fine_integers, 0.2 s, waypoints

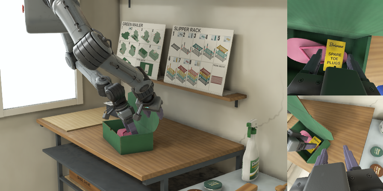R 414 -161 205, 39 62 -68, 82 -57 -4, 45. L 352 26 76, 37 5 -93, 15 -99 0, 70. Base. Camera -10 -1869 695, 21 95 -23, 98 -22 0
41371,-16074,20481,-22800,-11701,-9620,4520,35152,2622,7614,-30529,-2239,-5889,7013,0,0,0

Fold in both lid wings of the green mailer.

41347,-16041,20447,-22798,-11696,-9611,4520,34417,3121,12508,-30734,-1622,-6155,7013,6,14,3
